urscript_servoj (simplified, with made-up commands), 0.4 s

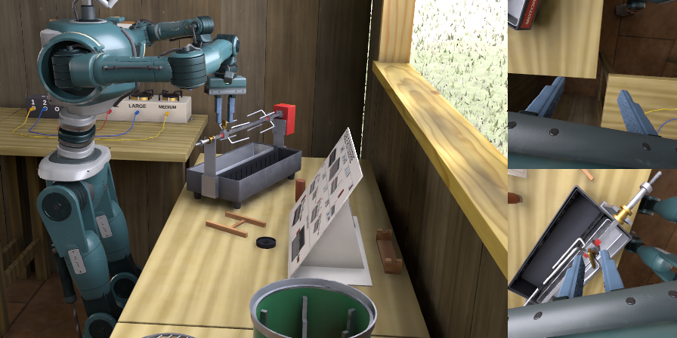R joints 94 17 -87 97 -85 95 147, 414 -12 250, -2 -3 -100, -91 -41 3, 24. L joints 133 92 -121 130 -83 101 119, 303 370 264, 0 0 -100, -99 17 0, 76. Torso joints 493. Base. Camera 583 -1866 705, -4 95 -31, 100 5 2
right: servoj([1.6398, 0.2884, -1.5232, 1.7008, -1.4843, 1.6631, 2.5687])
right: rq_move(200)
left: servoj([2.3244, 1.6027, -2.1043, 2.2640, -1.4455, 1.7569, 2.0814])
left: rq_move(79)
set_torso([0.493])
set_base([0.000, 0.000, 0.0000])

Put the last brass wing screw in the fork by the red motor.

right: servoj([1.6825, 0.2840, -1.4879, 1.6853, -1.4385, 1.7056, 2.5645])
